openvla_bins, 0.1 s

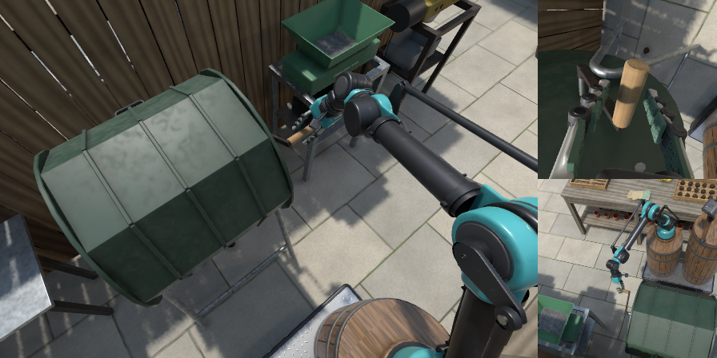R 115 -158 937, -41 32 85, 58 82 -4, 49. Camera 1693, -2 -48 -88

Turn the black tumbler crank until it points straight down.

126 129 131 128 128 128 95
